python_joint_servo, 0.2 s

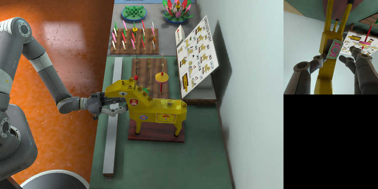R joints -59 68 -24 128 -132 80 76, 584 41 211, 87 -48 -8, 46 87 -17, 38, tips 0 -24 177, 30 70 187, 0 37 178, -30 125 157. Torso joints 824. Base. Camera 279 -698 1266, 31 55 -78, 87 -50 -1
arm.servo_j([-1.023, 1.179, -0.413, 2.228, -2.304, 1.404, 1.331])
arm.gripper.move(0.038)
arm.move_thumb(0.000, -0.024, 0.177)
arm.move_index(0.030, 0.070, 0.187)
arm.move_middle(0.000, 0.037, 0.178)
arm.move_ring(-0.030, 0.125, 0.157)
torso.move(0.824)
base.move(0.000, 0.000, 0.000)

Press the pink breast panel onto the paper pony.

arm.servo_j([-1.031, 1.212, -0.412, 2.197, -2.262, 1.432, 1.302])
arm.gripper.move(0.034)
arm.move_thumb(0.000, -0.021, 0.178)
arm.move_index(0.030, 0.065, 0.187)
